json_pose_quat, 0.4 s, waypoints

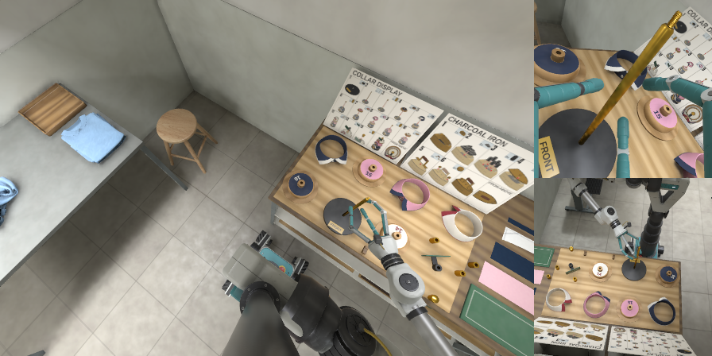R 428 -138 205, 64 66 -41, 72 -69 0, 54, tips 0 -33 199, 29 17 199, -29 17 199. Base. Camera 60 22 1037, 29 21 -93, 58 -82 -1
{"arm": {"position": [0.428, -0.138, 0.205], "rotation": [0.212, -0.772, -0.328, -0.502], "gripper": 0.054, "thumb": [0.000, -0.033, 0.199], "index": [0.029, 0.017, 0.199], "middle": [-0.029, 0.017, 0.199]}, "base": [0.000, 0.000, 0.000]}

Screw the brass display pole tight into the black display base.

{"arm": {"position": [0.430, -0.133, 0.239], "rotation": [0.194, -0.799, -0.455, -0.342], "gripper": 0.055, "thumb": [0.000, -0.034, 0.199]}}
